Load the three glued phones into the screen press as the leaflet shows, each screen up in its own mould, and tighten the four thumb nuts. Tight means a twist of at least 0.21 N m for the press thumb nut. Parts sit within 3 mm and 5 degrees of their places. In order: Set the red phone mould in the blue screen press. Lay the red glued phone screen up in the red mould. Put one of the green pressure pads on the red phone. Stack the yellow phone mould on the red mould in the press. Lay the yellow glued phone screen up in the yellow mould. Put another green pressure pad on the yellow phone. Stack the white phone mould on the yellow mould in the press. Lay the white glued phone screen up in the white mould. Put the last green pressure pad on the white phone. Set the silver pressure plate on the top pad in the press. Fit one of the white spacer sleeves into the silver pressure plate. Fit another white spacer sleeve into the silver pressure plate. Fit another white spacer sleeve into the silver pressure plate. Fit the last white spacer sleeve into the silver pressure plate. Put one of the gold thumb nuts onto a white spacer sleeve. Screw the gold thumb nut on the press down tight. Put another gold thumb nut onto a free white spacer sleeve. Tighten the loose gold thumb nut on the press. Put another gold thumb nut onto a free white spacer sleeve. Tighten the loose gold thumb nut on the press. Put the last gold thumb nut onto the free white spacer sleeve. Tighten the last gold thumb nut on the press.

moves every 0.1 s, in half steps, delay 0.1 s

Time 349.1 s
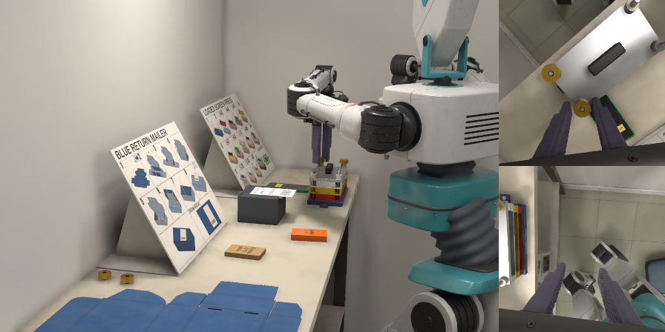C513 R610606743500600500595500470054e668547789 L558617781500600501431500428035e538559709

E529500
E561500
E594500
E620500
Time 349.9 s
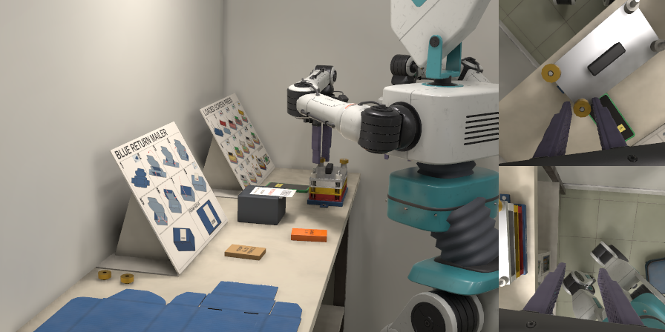C513 R610606743500600500595500470054e668547789 L558617781500600501431500428035e538559709

E562500
hold
hold
hold
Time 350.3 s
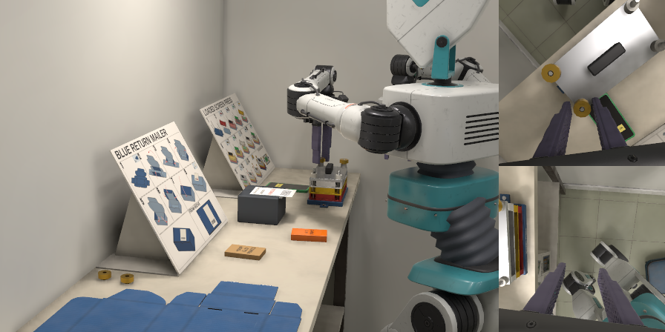C513 R610606743500600500595500470054e668547789 L558617781500600501431500428035e538559709

hold
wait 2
L500470500
L497444493499496498500
L484440459498482496500e464468472
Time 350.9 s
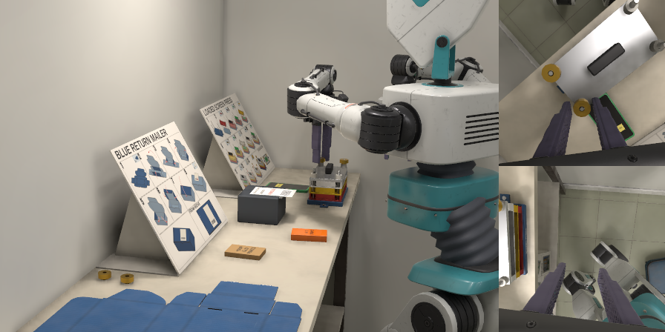C513 R610606743500600500595500470054e668547789 L558614781500600501431500428035e538558709

L467456423497468497504e428474447
L456480397496458495500
L453500385494452492500
L451510380494450492500
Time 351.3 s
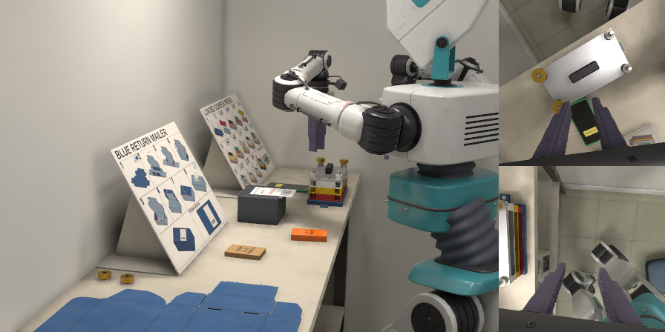C513 R610606743500600500595500470054e668547789 L553605767502600500447501415039e525554699

L451512380494450492500
L451512382496450491500e430518382
L451512382496450491500e441512373
L451512382498450490500
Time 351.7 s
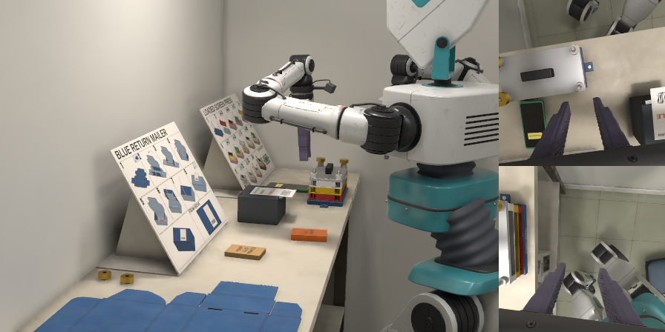C513 R610606743500600500595500470054e668547789 L542607742509600500482502402039e506558675

L452514383498450490500
L450516382498450490500
L450514382498450490500
L450514384500450491500
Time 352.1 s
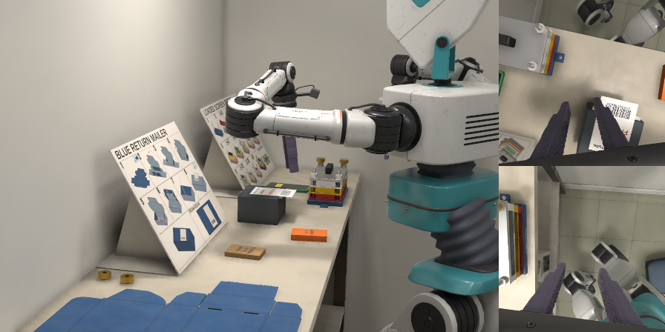C513 R610606743500600500595500470054e668547789 L531609717515599504519502402039e499562645

L450514384500452491500
L450514384501452493500
L451512386503450492500
L449512387504450494500
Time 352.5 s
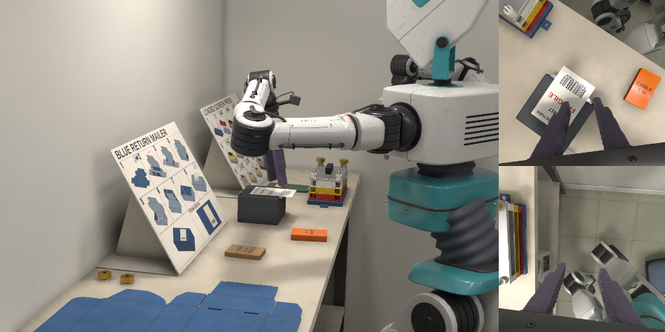C513 R610606743500600500595500470054e668547789 L521612695518598511549501413039e505565611

L447512388504452494500e591502380
L447512388504452494500e597504398
L447512388505452496500e599508414
L447514388505450496500e599506427
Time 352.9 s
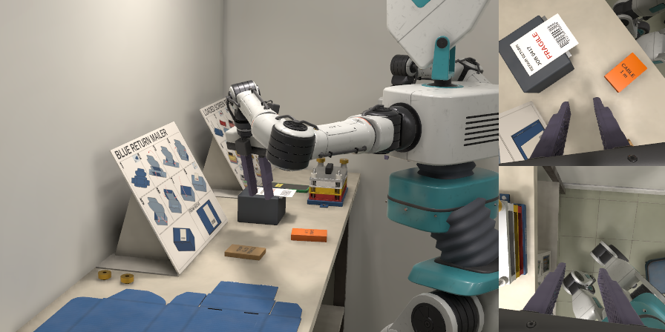C513 R610606743500600500595500470054e668547789 L509615667516596523581500441039e525566583

L447514388505450498500e593504443
L445512387505452498500e585504460
L445512387505452498500e574508469
L445512387506452499500e563508478
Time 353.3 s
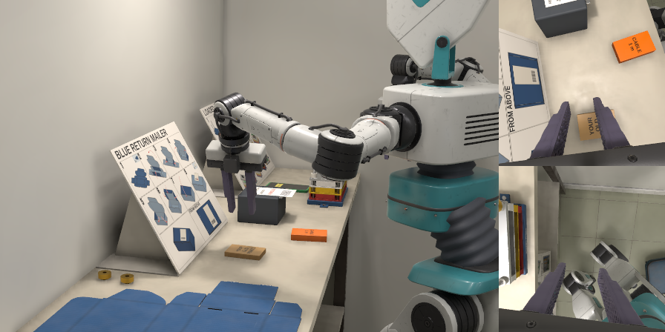C513 R610606743500600500595500470054e668547789 L497617643509594533597500474039e546567570

L443512387507450501500e552506483
L443512387507450501500e545506488
L444510385505452502500e530510493
L441512384505452502500e524510496
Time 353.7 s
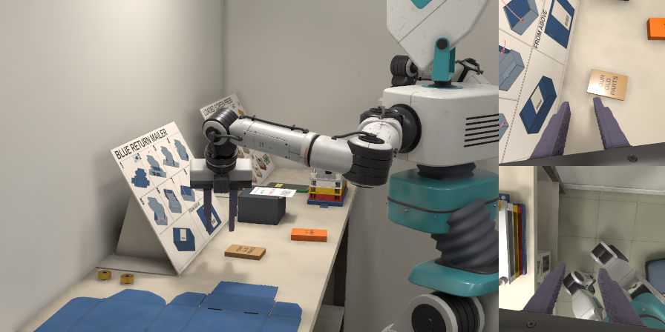C513 R610606743500600500595500470054e668548789 L485620618496592540599499511039e558569567

L441514384505450502500
L441512384506450504500
L436512391504452505500
L417514421504458505500
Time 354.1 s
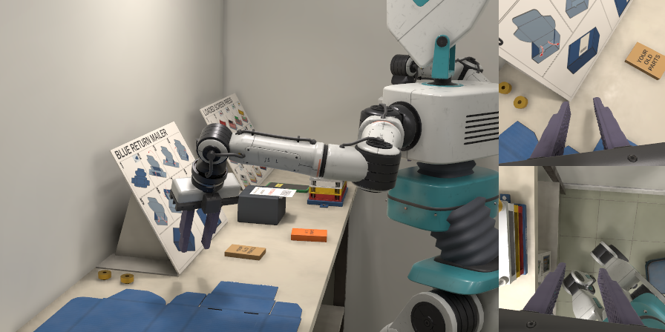C513 R610606743500600500595500470054e668547789 L472623593480589540588499547039e561571566

L394514460502468504500
L387514507501482502500
L394512541499492503500
L416506547
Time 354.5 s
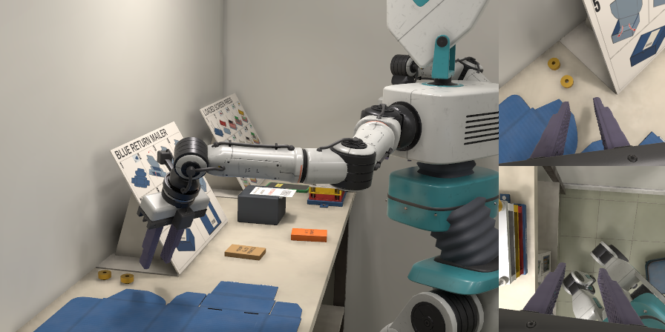C513 R610606743500600500595500470054e668547790 L455625581469588537575499566039e547571570

L441502535
L470500520
L489500509
hold
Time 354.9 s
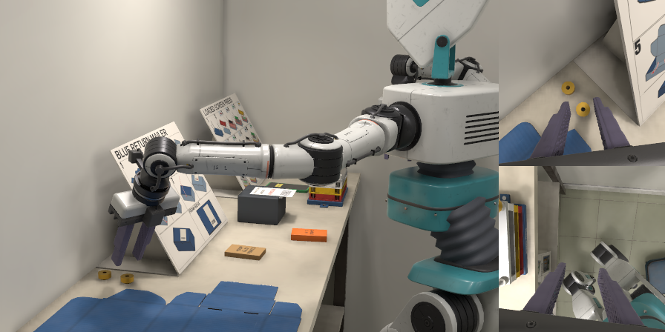C513 R610606743500600500595500470054e668547789 L439627589468588536574499567039e535571576

hold
L498512501500502500500
L499524503
L499536503
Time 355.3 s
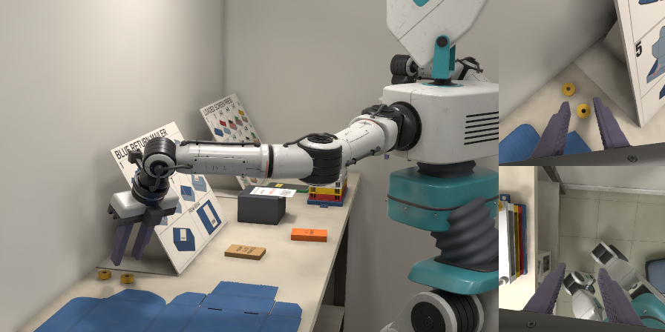C513 R610606743500600500595500470054e668547789 L439628589468588536575500567039e535571576

L501542502
L500536500
L500524500
L500512500
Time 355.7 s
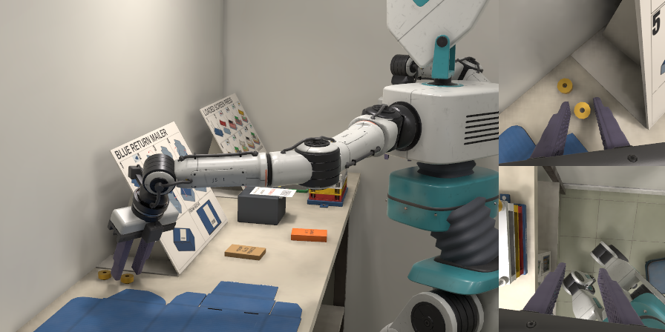C513 R610606743500600500595500470054e668547789 L439636590468588536575500566039e535573577

L500506500
hold
hold
L500500500500500500479
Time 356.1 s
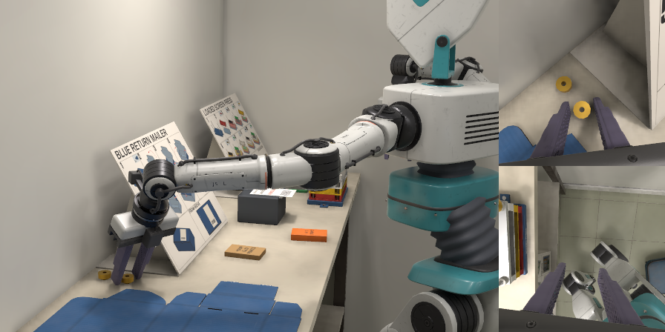C513 R610606743500600500595500470054e668547789 L439638590468588536575500566039e534573577

hold
hold
hold
hold
hold
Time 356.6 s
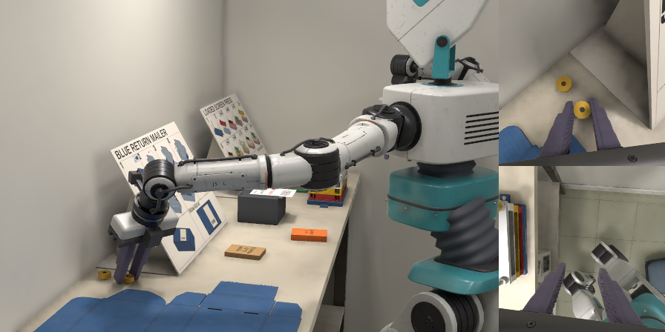C513 R610606743500600500595500470054e668547789 L439638590468588536575500566026e534573577

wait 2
L516478491
L537460479
L572464461
L601478457
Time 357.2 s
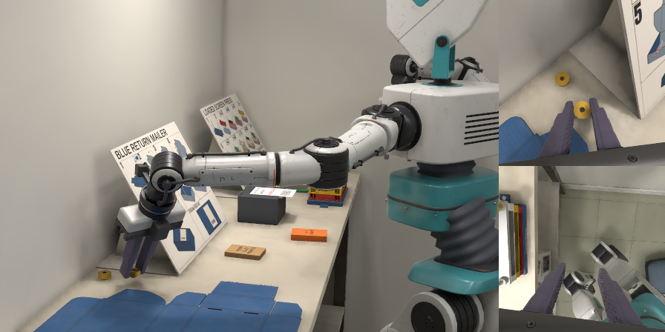C513 R610606743500600500595500470054e668547789 L444633587468588536575500566026e539572574

L606482492
L593480542
L566480589501500497500
L540484618
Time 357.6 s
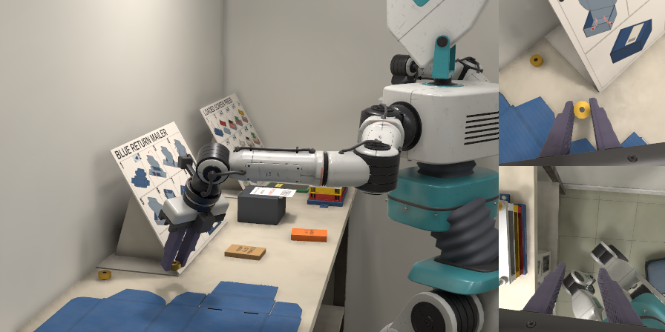C513 R610606743500600500595500470054e668547789 L465628588467588535574501567026e561572566

L525486634502500499500
L523486634502498499500e494492501
L525484634
L524484632
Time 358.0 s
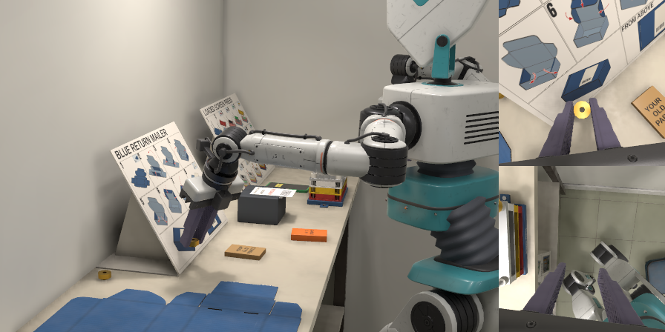C513 R610605743500600500595500470054e668547789 L471625617467588535573500568026e564568565

L524486632502500499500
L524484632502498499500
L524484632e427494522
L524486632502498499500e414500532
